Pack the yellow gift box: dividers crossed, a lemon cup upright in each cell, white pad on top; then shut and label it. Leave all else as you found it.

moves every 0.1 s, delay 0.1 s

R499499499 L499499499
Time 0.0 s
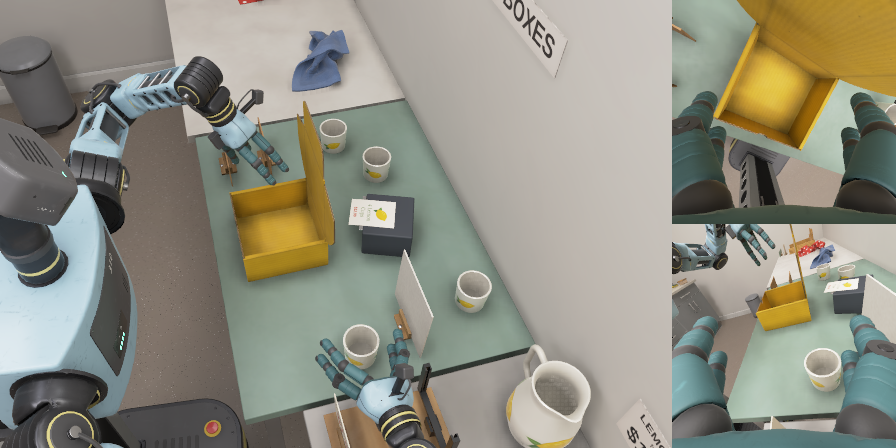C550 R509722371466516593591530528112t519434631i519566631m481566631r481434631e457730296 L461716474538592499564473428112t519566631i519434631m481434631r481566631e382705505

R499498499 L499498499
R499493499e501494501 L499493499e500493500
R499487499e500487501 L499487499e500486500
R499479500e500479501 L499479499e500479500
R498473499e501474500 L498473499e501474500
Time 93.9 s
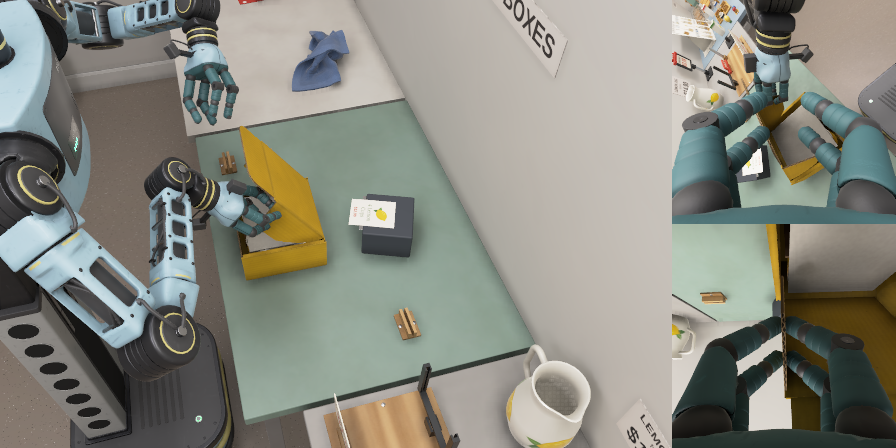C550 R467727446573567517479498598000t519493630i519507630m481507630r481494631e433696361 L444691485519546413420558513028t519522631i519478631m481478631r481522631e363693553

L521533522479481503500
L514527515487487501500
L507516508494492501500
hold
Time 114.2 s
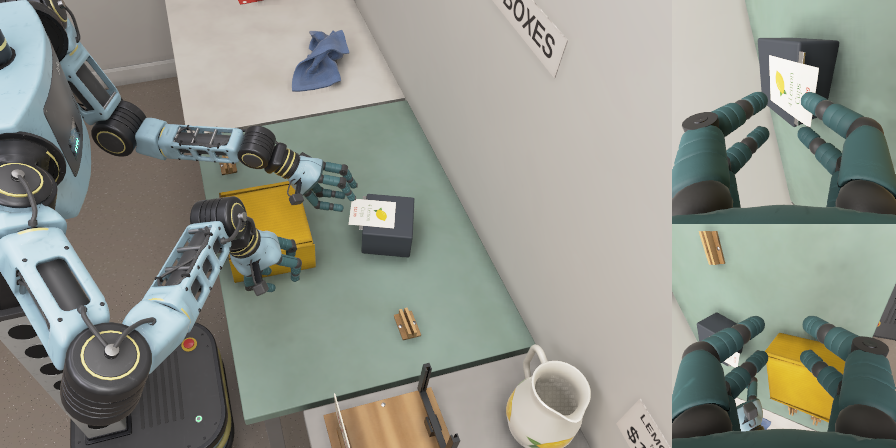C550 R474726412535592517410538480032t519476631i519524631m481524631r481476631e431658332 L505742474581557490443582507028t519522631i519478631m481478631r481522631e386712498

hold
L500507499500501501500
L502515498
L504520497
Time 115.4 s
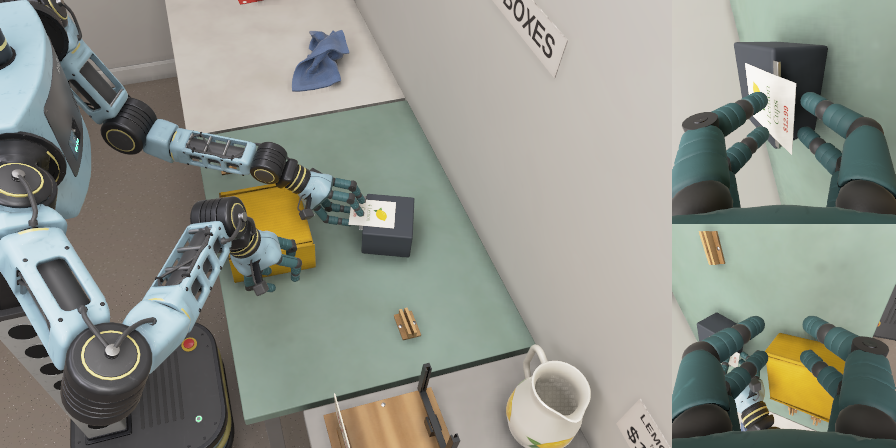C550 R474726412535592517410538480032t519476631i519524631m481524631r481476631e431658332 L510753472581558488443582508028t519522631i519478631m481478631r481522631e392710497

Lt500496500i500504500m500504500r500496500
hold
Li500504500m500504500r500496500
Lt500496500i500504500m500504500r500496500
Li500504500m500504500r500496500
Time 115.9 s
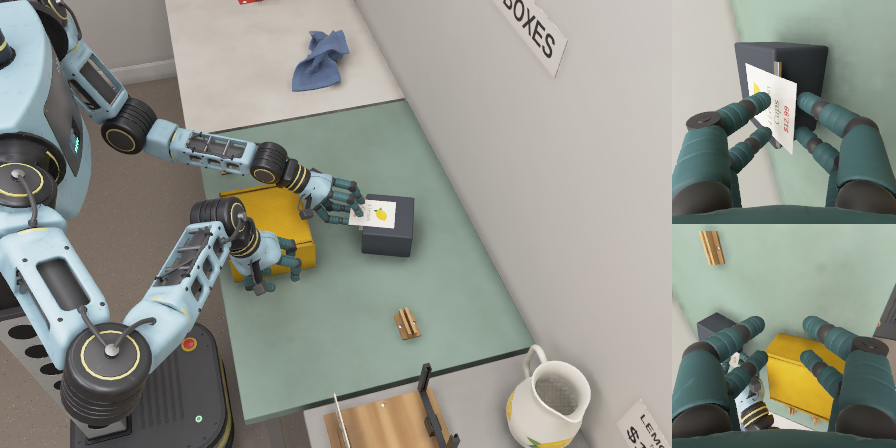C550 R474726412535592517410538480032t519476631i519524631m481524631r481476631e431658332 L510753472581558488443582508020t519518631i519482631m481481631r481518631e392710497

Lt500496500i500504500m500504500r500496500
Lt500496500i500504500m500504500r500496500
Li500504500m500504500r500496500
Lt500496500i500504500m500504500r500496500
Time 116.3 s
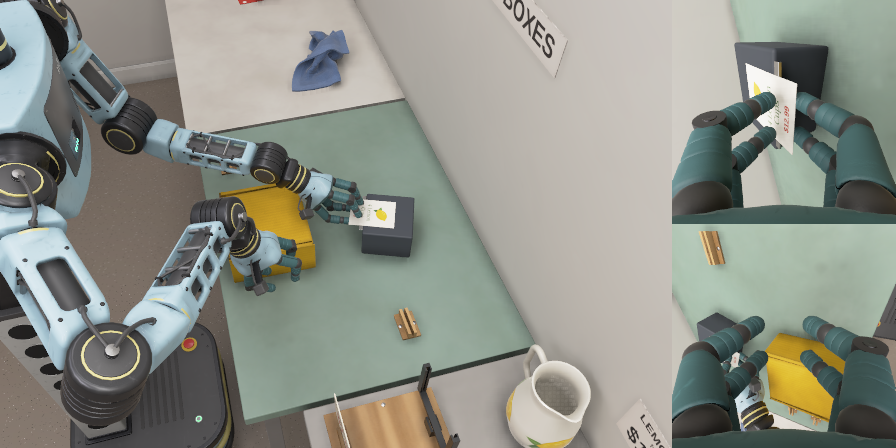C550 R474726412535592517410538480032t519476631i519524631m481524631r481476631e431658332 L510753472581558488443582508011t519514631i519486631m481486631r481513631e392710497

Lt500496500i500504500m500504500r500496500
Li500504500m500504500r500496500
Lt500496500i500504500m500504500r500496500
Lt500496500i500504500m500504500r500498500
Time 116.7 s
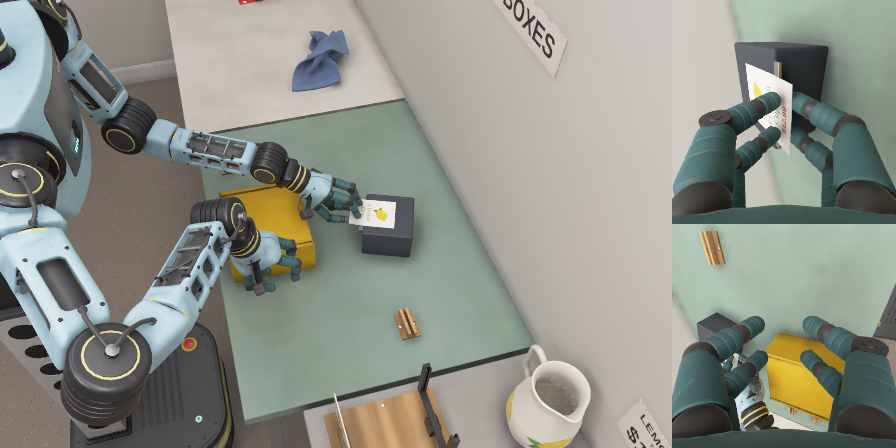C550 R474726412535592517410538480032t519476631i519524631m481524631r481476631e431658332 L510753472581558488443582508002t519509631i519491631m481491631r481509631e392710497

Li500504500m500504500r500501500
Li500501500m500501500r500499500
Lt500497499i500505498m500505498r500495498
Lt500494497i500510495m500510495r500489496
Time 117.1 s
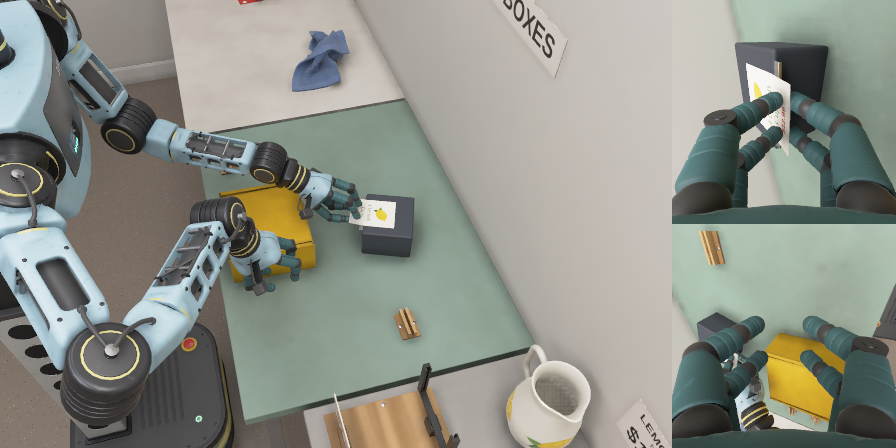C550 R474726412535592517410538480032t519476631i519524631m481524631r481476631e431658332 L510753472581558488443582508000t519508631i519492632m481491631r481509631e392710497

Lt500492496i500513493m500513493r500487494
Lr500489495
Li500512494m500512494
hold
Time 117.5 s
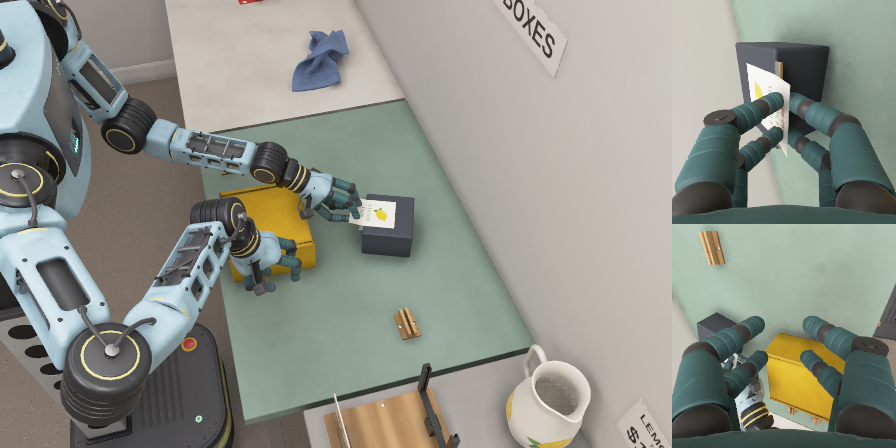C550 R474726412535592517410538480032t519476631i519524631m481524631r481476631e431658332 L510753472581558488443582508000t519506630i519493630m481493630r481506630e392710496

hold
L499493501
L499486501501500500500
L498480501t500494497
L495477501
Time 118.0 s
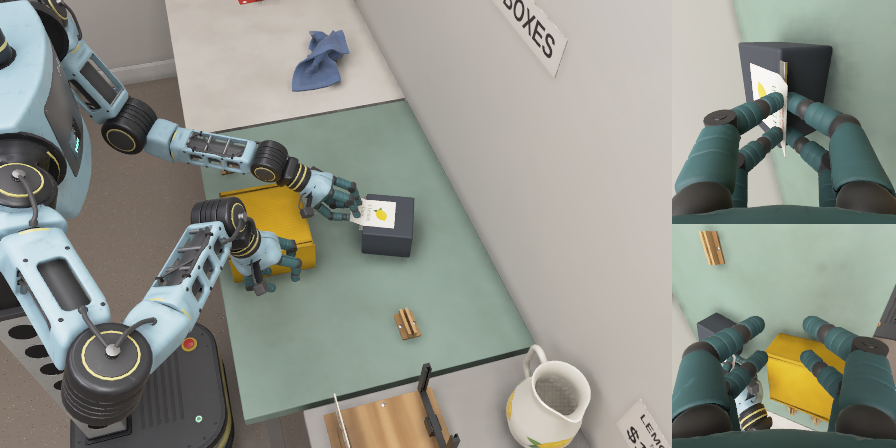C550 R474726412534592518410538480032t519476631i519524631m481524631r481476631e431658332 L511750472581558489443582508000t519506630i519493630m481493630r481505630e391710497

L490474502
L486472502
L482471503
R500500502t500505500i500495500m500494500r500506500 L479472503
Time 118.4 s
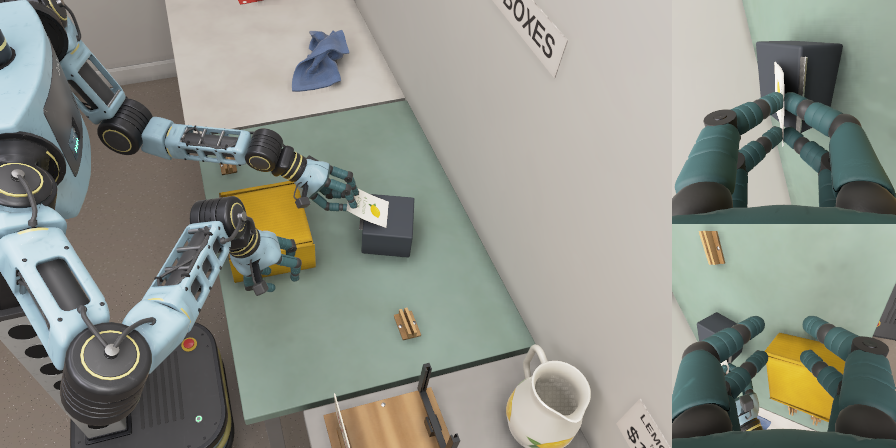C550 R474726412535592517410538480032t519476631i519524631m481524631r481476631e431658332 L506740472581558489443582508000t519505630i519493630m481493630r481505630e387712498

R502503512498500502500t500511500i500489500m500488500r500512500 L473473503
R506507525496501505500t500511500i500489500m500487500r500512500 L466476503500498499500
R511512543494501510500i500490500m500494500r500505500 L456483499500493498500
R515515556492501513500t500505500i500496500m500495500r500505500 L448491494500488497500
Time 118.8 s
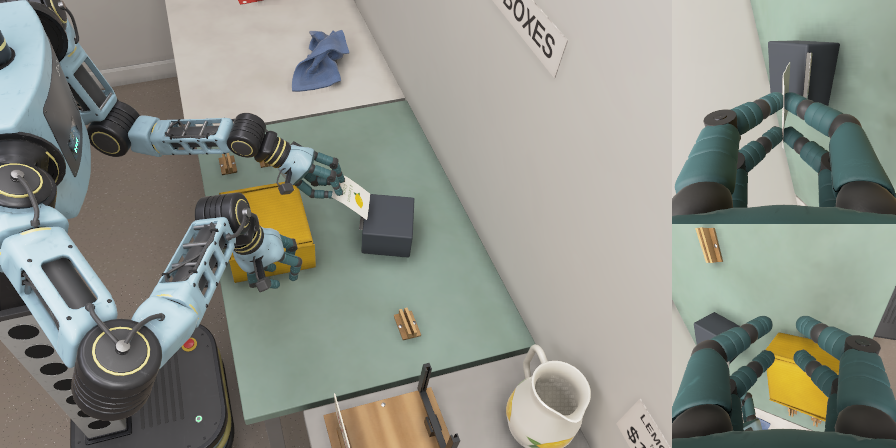C550 R476728419529595514407532479011t519486631i519514631m481513631r481487631e439662339 L495731473582557491443582507000t519505630i519493630m481493630r481505630e378715498

R516516562492501514500t500501500i500499500m500497499r500502499 L442497489500483496500
R514515560492501513500t500505498i500494497m500490496r500509496e537513574 L439500486500481495500e438497468
R510511548494501510500t500502499i500496498m500495498r500504498 L438502485501481495500e441492475
R506507534495501506500t500506497i500490496m500491496r500509496 L440503485501482495500e446489480
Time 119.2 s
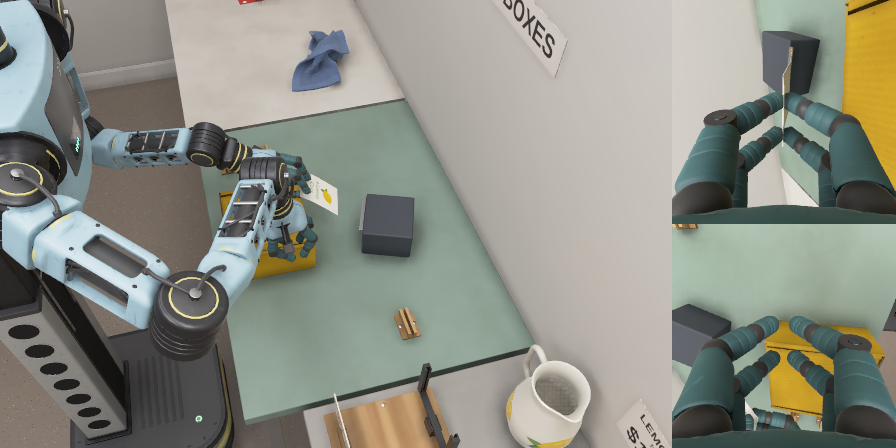C550 R482734439513599504403513478002t519491630i519509629m481507629r481492629e453668364 L475731470584553508447585496000t519505630i519493630m481493630r481505630e356715488

R503503518t500508496i500487494m500488494r500513494 L447507486501487496500
Rt500509496i500487494m500487493r500514494 L456510488500492497500
R500500501500500500500t500495502i500506503m500505502r500495502 L468511491500496499500
Rt500497502i500503502m500501501r500498501 L478510494
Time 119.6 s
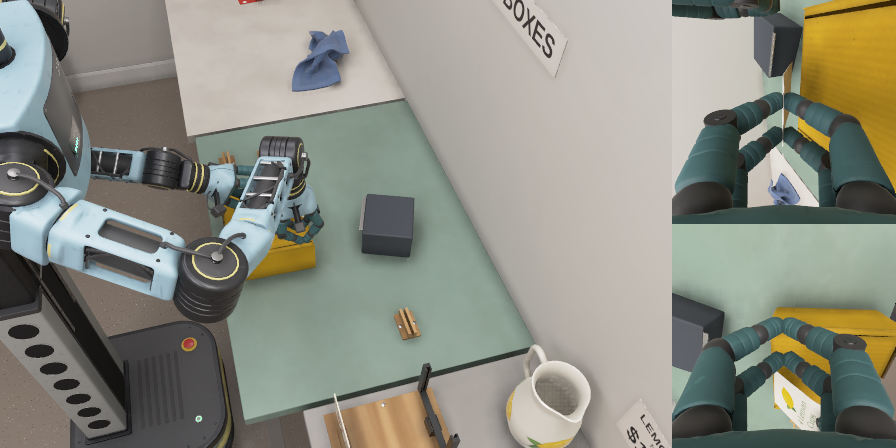C550 R482735443510599502403510479000t519493629i519505628m481506629r481494629e455668370 L459734466585550518451587490000t519505630i519493630m481493630r481505630e341711485

Ri500502501 L488506497
Rt500501500i500497499m500496499r500503499 L494503499
Rt500506497i500491496m500490495r500510496
Rt500499501i500503502m500504502r500498502
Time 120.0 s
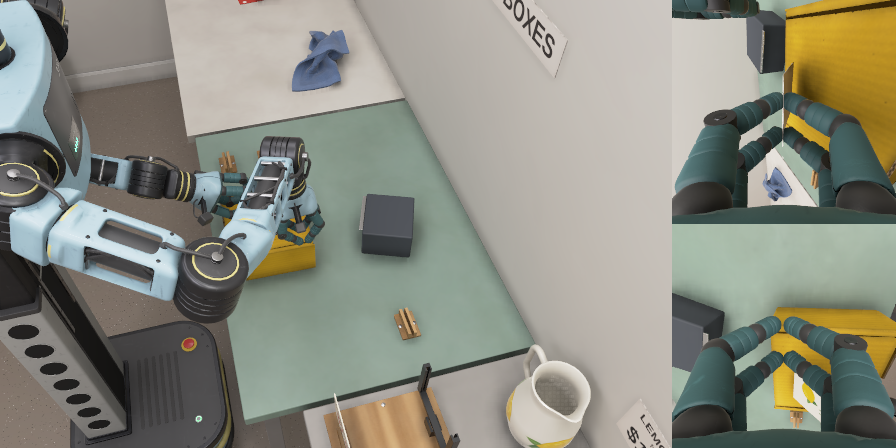C550 R483735443510599502403510479000t519491630i519505629m481506629r481493629e455668370 L456735465584550519451586489000t519505630i519493630m481493630r481505630e339710485

Rm500505502
R498500502 L498501500t500496498m500512494
R496502510 L496507500
R492504519m500501500r500499500 L494514499500500499500
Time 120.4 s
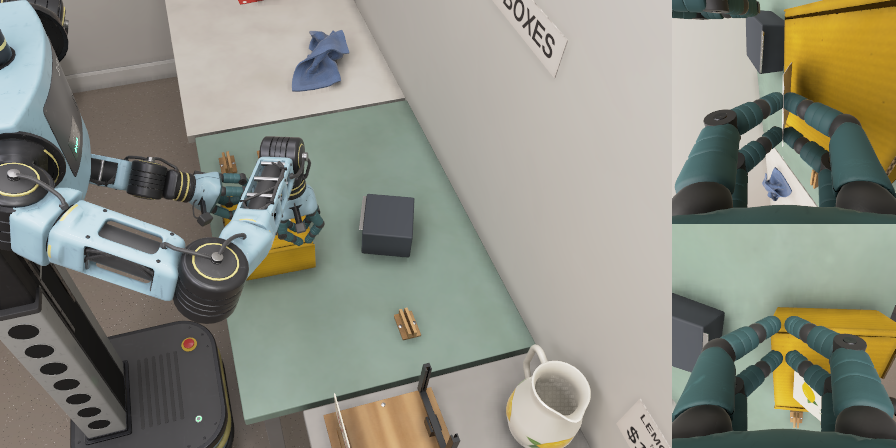C550 R483735443510599502403510479004t519490631i519509631m481510631r481491631e455668371 L456736465584550519451586489000t519506630i519494630m481493630r481505630e339710485

R489505527 L493517499
R488506531 L493517499
R487507533 L493514499
R487507533 L494512499
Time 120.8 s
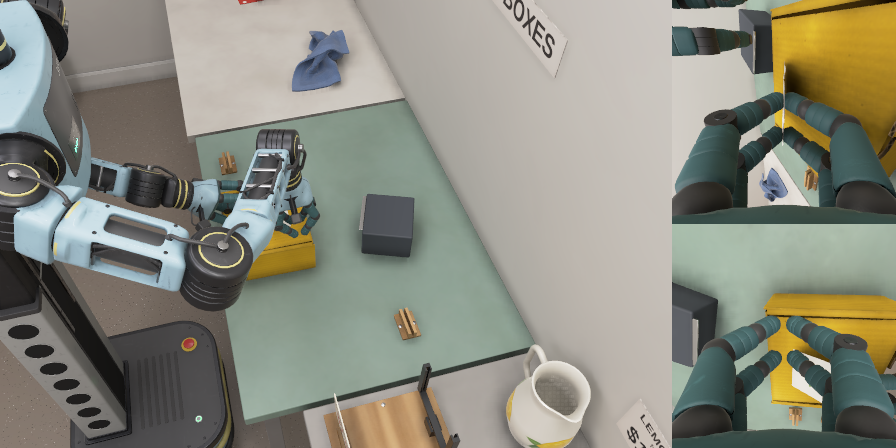C550 R479737452510599502403510478004t519489631i519510631m481510631r481490631e456671380 L454741465585550519452587489000t519506630i519494630m481493630r481505630e337709486

R487508531 L495507499
R487509528501501500500
R487511523 L498501500
R487512518 L499500500
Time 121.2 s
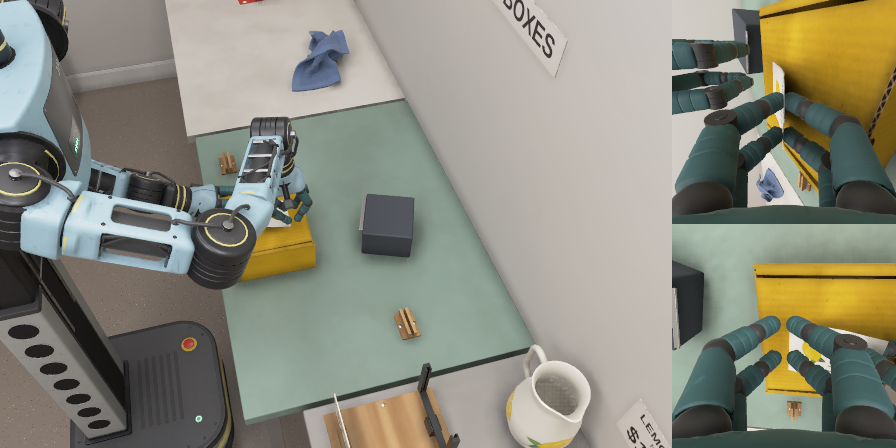C550 R475741464510600502403510479004t519489631i519510631m481510631r481490631e456673389 L453744465585550519451587489000t519506630i519494630m481493630r481505630e337709486

R488513513
R490513509
R493512505
R495510503
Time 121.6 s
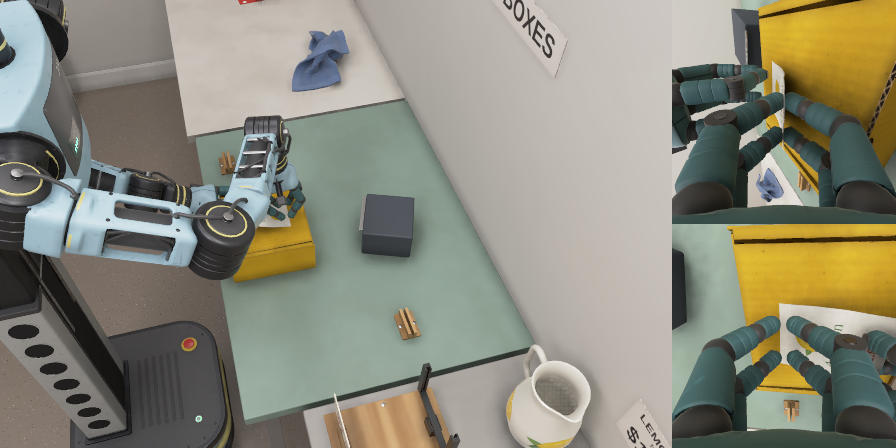C550 R472745468510599502403510479004t519489631i519510631m481510631r481490631e454676393 L453744465585550519451587489000t519506630i519494630m481493630r481505630e337709487

R497509501
R498508500
hold
Ri500501500
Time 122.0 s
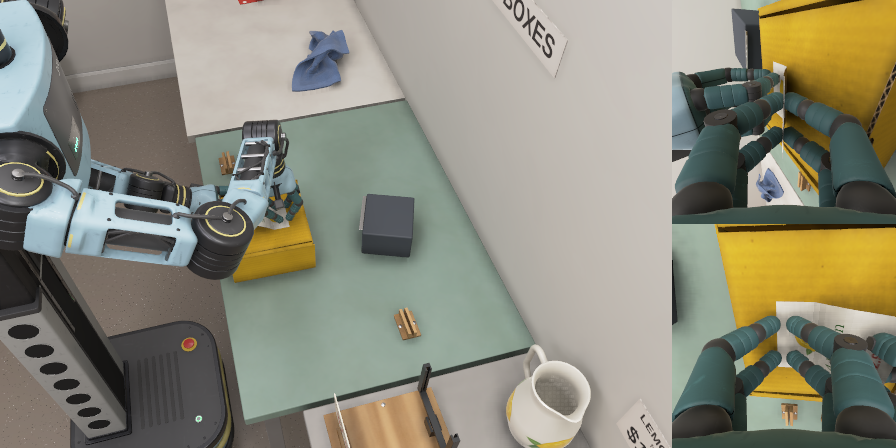C550 R471748468510599502403510479003t519489631i519509630m481509630r481490631e454677394 L453744465585550519451587489000t519506630i519494630m481493630r481505630e337709487

Ri500502501
Rm500502501
Ri500503501
hold
R500504500m500503502
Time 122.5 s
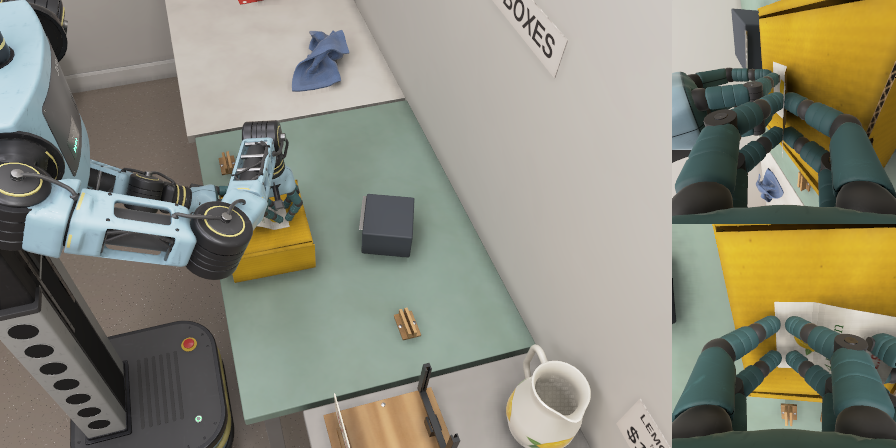C550 R471748468510599502403510479003t519489631i519509630m481509630r481490631e454677394 L453744465585550519451587489000t519506629i519494630m481493630r481505630e337709487

Ri500504502
R499505500
R499505500500500499500
Rm500504502
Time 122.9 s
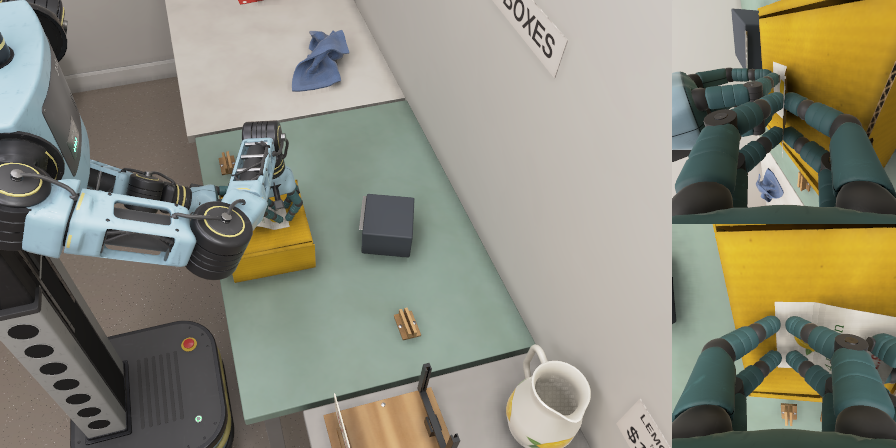C550 R471748468510599502403510479003t519489631i519509630m481509630r481490631e454677394 L453744465585550519451587489000t519506629i519494630m481493630r481505630e337709487

Ri500505502
Ri500506503
Rm500505503 Lt500497499i500508496m500509496r500493497
Lt500499500i500503499m500503499r500498499
Ri500507503m500506503 Lt500501500i500499500m500499500r500501500
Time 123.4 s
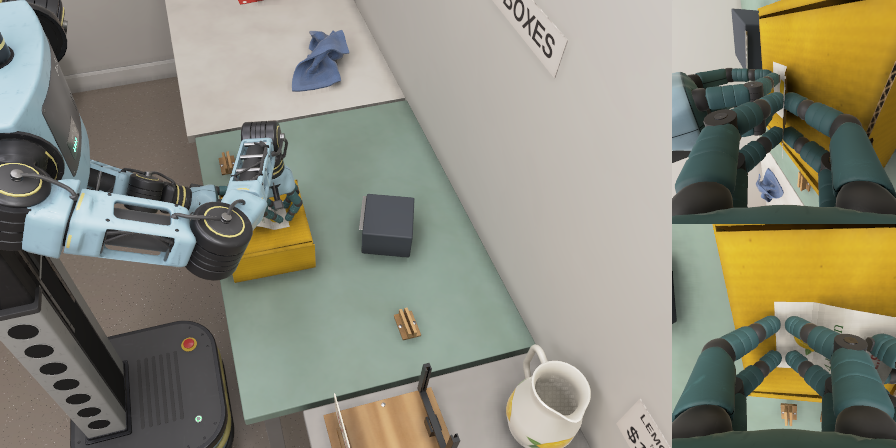C550 R471748468510599502403511479003t519489631i519509630m481509631r481490631e454677394 L452744464585550519451587489000t519506630i519493630m481493631r481506630e337709487

R500505500 Lt500503500i500497500m500497500r500503500
Lt500505500i500495500m500495500r500505500
Ri500508503 Lt500514500i500487500m500487500r500515500
Rm500507503 Lt500516500r500517500
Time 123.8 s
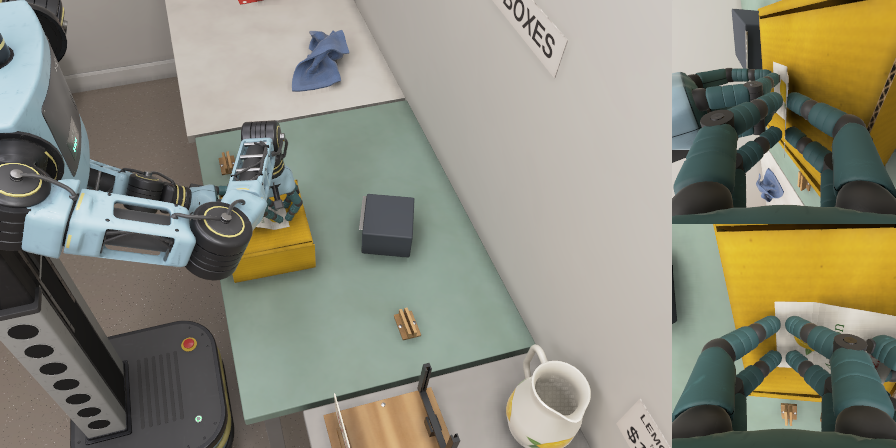C550 R471748468510599503403511479003t519489631i519509631m481509631r481490631e454677394 L452744464585550519451587489007t519512630i519488630m481488631r481511630e337709486

Ri500508503 Lt500516501r500516500
Ri500509503 Lt500510501r500512500
Li500501500m500501500r500504500
Rm500507502 Lt500498500r500496500
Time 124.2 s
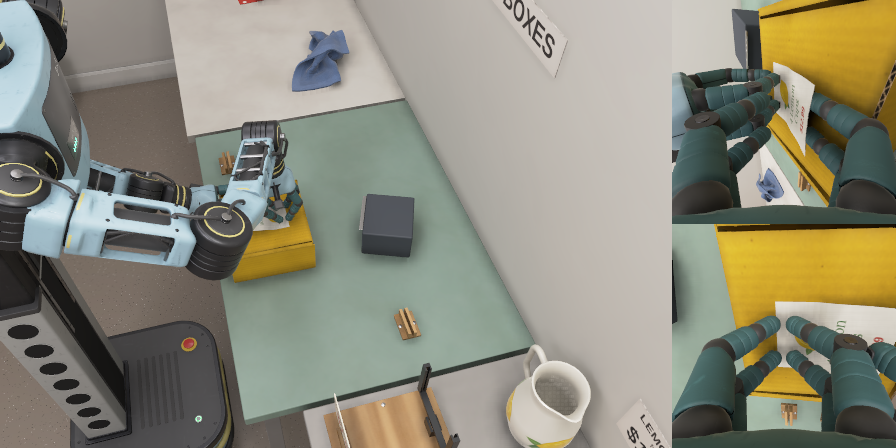C550 R471748469510599503403511479004t519489631i519510631m481510631r481490631e454677394 L453744464585550519451587490031t519527631i519480630m481480631r481527631e337709487

L498500500r500494500
Ri500509503 L497500499500501500500t500496500r500494500
Rm500507503 L495500499r500497500
L494500498
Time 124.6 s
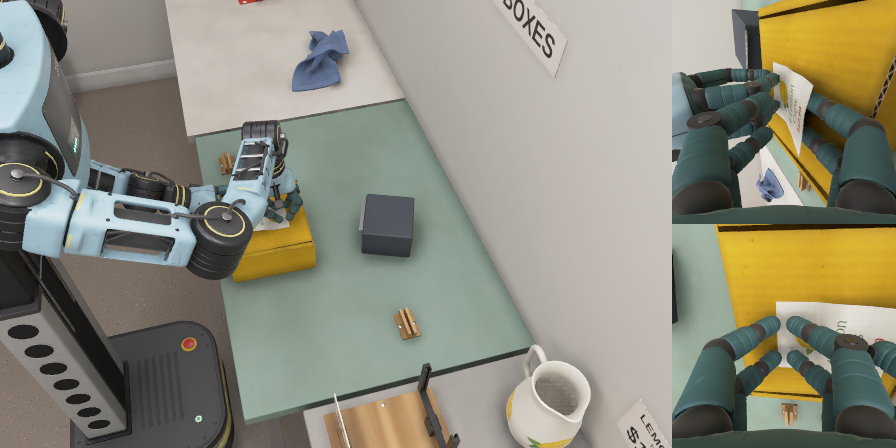C550 R471748469510599502403511479005t519489631i519510631m481511631r481490631e454677394 L452744464585550518452587490025t518523631i519482630m481481631r481522631e337709487

L493500498
L492499498t500499500m500501500r500499500
L491499498r500498499
Ri500508503 L489498497i500501500
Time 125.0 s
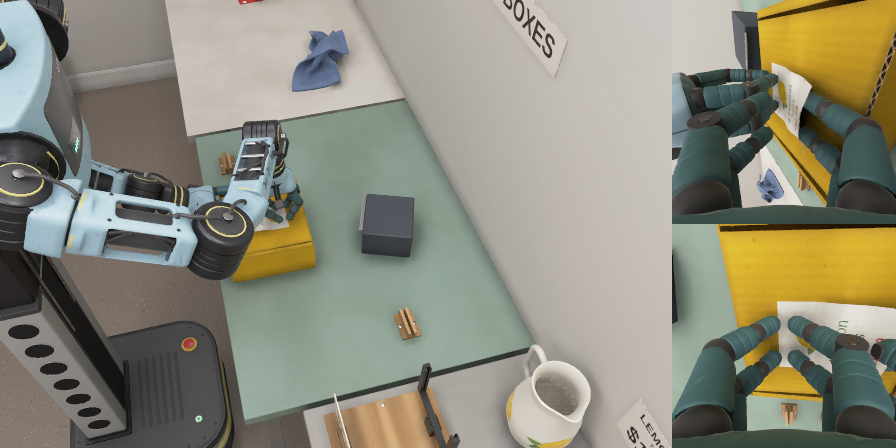C550 R471748469510599503403510479006t519489631i519512631m481512632r481490631e454677394 L451744464585549518452587490025t518523631i519482630m481482631r481521631e335709487

Rm500505502 L485498496m500501500r500498499
Ri500505502m500503501 L481498495
Ri500503502m500501501 L477499495499500501500t500499499
Ri500500501m500498500 L477498496t500499500i500496501m500496501r500500499
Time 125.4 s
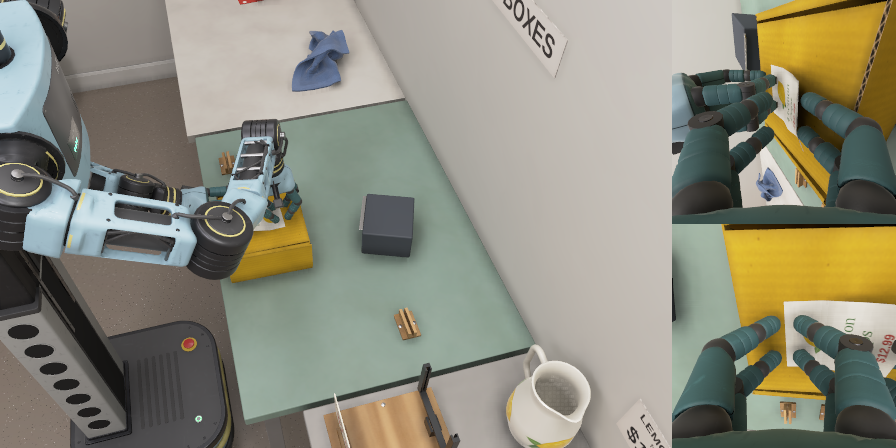C550 R471747469510600502403510479010t519489631i519516632m481516633r481490631e454677394 L445744462585549517452587490023t518522631i519483630m481483631r481521632e332707488

Ri500498501m500497500 L482498497
Ri500500501m500498500
hold
Ri500502501
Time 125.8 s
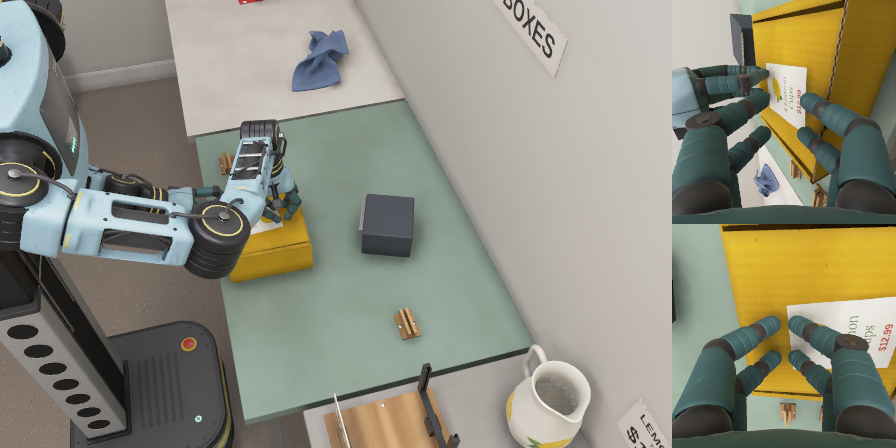C550 R470748469510599502403510479006t519489631i519511632m481512632r481490631e454677394 L441743462585550518451587490026t518521631i519479631m481479631r481521631e329706489

Rm500500501
hold
Rm500500501
L502501501
Rm500500501 L503502501
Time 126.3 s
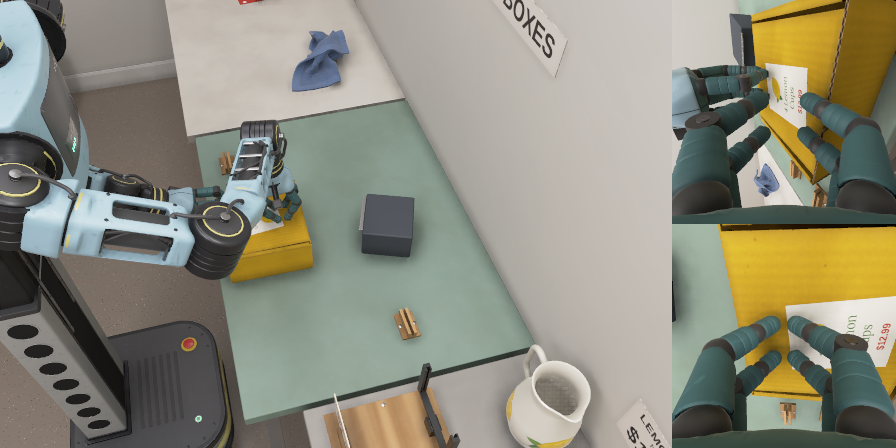C550 R470748469510599503403510479005t519489631i519511631m481511631r481490631e454677394 L442743462585550518451587489026t518521631i519479631m481479631r481521631e329706489

Rm500501500
Rm500501500 L502501500
Rm500500499
Ri500502501m500499500
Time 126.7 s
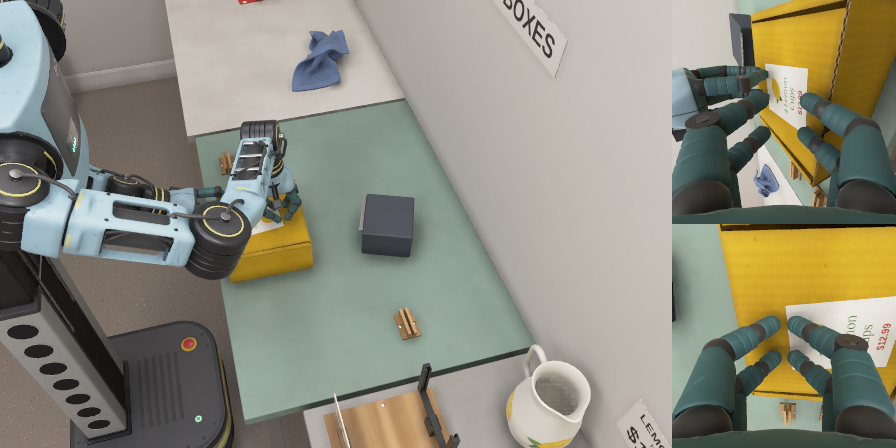C550 R470748469510599502403510479005t519489631i519511631m481511631r481490631e454677394 L442744462585550518451587489026t518521631i519479631m481479631r481521631e329706488

Rm500500501
Rm500500501
R501501499500499500500 L497498504t500507500i500493500m500493500r500507500
R500494499500498500500 L489494511
R496491498499492502500 L485490522
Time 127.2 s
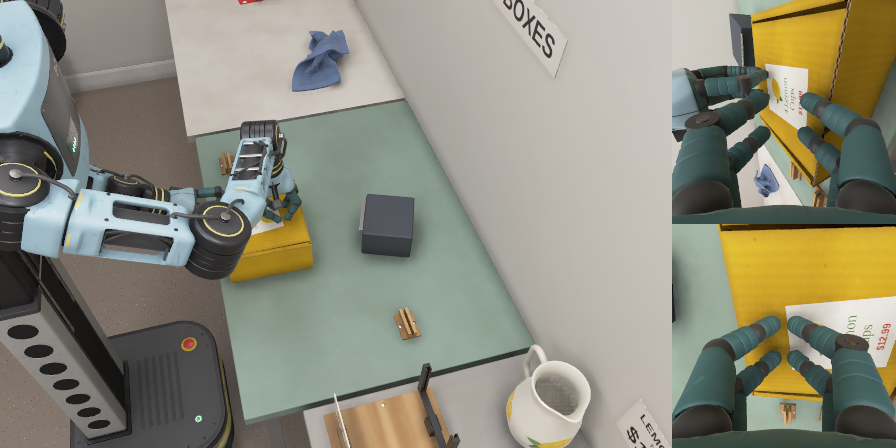C550 R471748469510599502403510478006t519489631i519511632m481511631r481490631e454677394 L441743463585550518451587489035t518526631i519475631m481475632r481525631e328705490

R489493498498484504500 L486487533
R484498498497480505500i500499499m500500499 L494488543
R484504498498480504500 L504490552
R489508499498486503500 L512492558
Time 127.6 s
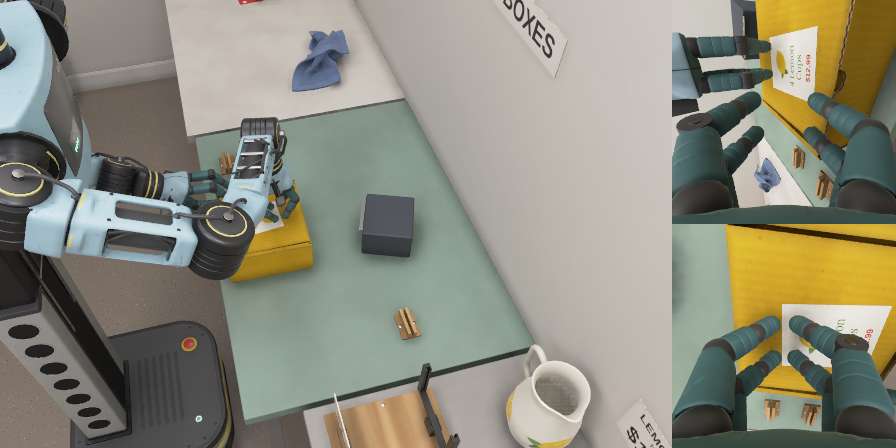C550 R466746468505600501409505459006t519489631i519511631m481511631r481490631e454676393 L439739477585550517451586489040t518528631i519472631m481472631r481528631e323703499

R495510499499492502500i500499500 L516492560e509505542
R498509500 L517492558
L515492554
L513493545
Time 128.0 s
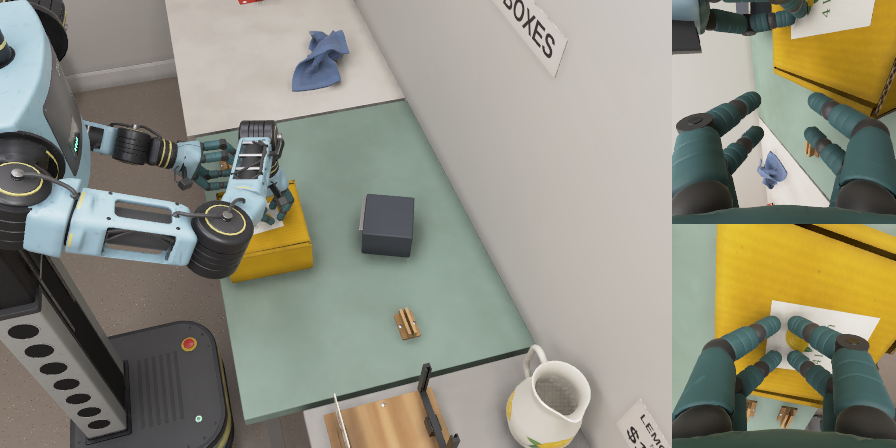C550 R465748468503600501412503452005t519489631i519511631m481511631r481490631e454677394 L445737497585550517451587489040t518528631i519472631m481472631r481528631e327705514

L510495534
L506497521
R499505499
Rt499500500
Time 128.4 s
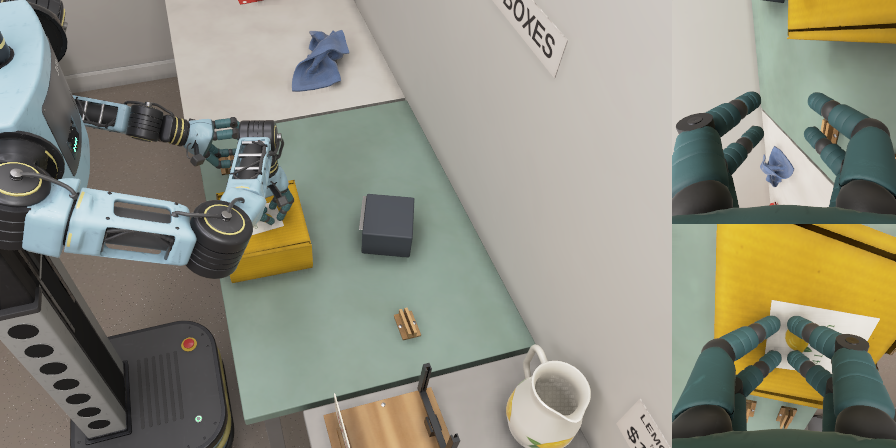C550 R465748468503600500412503452005t519489631i519511631m481511631r481490631e454677394 L448735507585550517451587489040t518528631i519472631m481472631r481528631e329704521

Rr500499500
hold
Rm500500501
Rr500500501 L500500500
R499504499
R498498499t500500501
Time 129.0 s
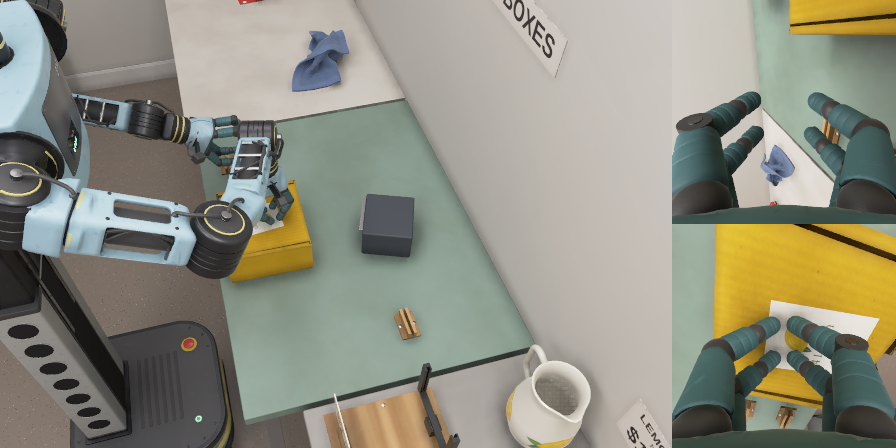C550 R465748468503600501412503452004t518489631i519510631m481510631r481489631e454677394 L448735507585550518451587489040t518528631i519472631m481472631r481528631e329704520

R496492499e503494498
R489491497
R481494494
R479501493500500501500
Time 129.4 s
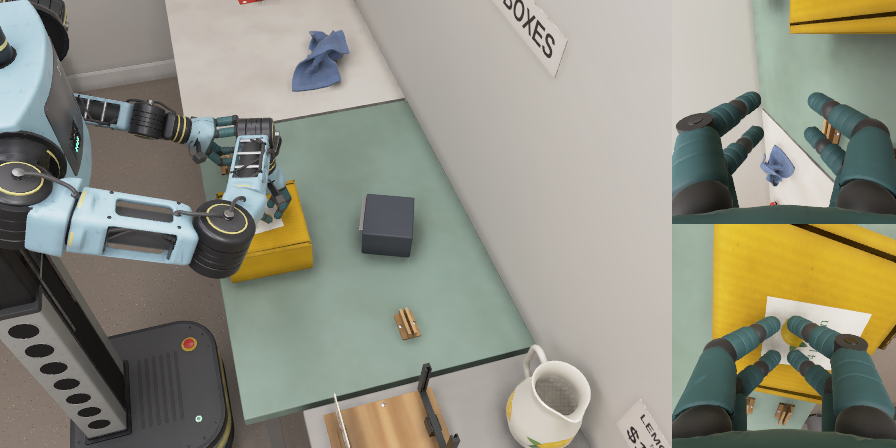C550 R462746467503600501412503452005t518489632i519511631m481511632r481489632e455675392 L448735507585550518451587489040t518528631i519472631m481472631r481528631e329704520

R482506493
R489509496
R495510498
R498508499
